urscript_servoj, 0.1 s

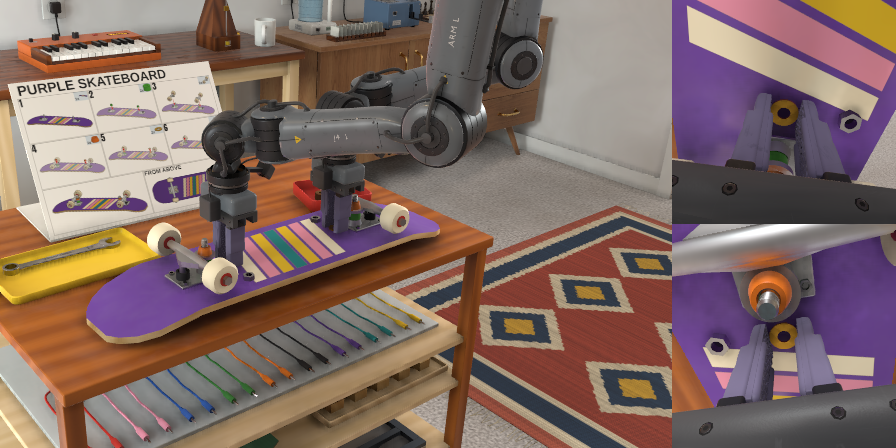R joints -3 7 -39 90 -24 -82 3, 295 -26 799, 0 0 -100, -87 49 0, 23. L joints -1 -3 -11 83 23 -82 48, 409 182 800, 0 0 -100, -87 49 0, 23. Torso joints 663. Base. Camera -144 1296 1411, 29 -87 -40, -94 -33 4
servoj([-0.0592, 0.1231, -0.6860, 1.5665, -0.4143, -1.4313, 0.0462]) # right
rq_move(193) # right
servoj([-0.0238, -0.0540, -0.1913, 1.4545, 0.4099, -1.4302, 0.8383]) # left
rq_move(193) # left
set_torso([0.663])
set_base([0.000, 0.000, 0.0000])

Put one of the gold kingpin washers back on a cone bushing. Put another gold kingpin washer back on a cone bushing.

servoj([-0.1049, 0.0950, -0.6277, 1.6828, -0.4486, -1.5401, 0.0243]) # right
rq_move(255) # right
servoj([-0.0312, -0.0077, -0.2464, 1.5711, 0.4472, -1.5412, 0.8534]) # left
rq_move(255) # left
set_base([0.000, 0.000, -0.0002])
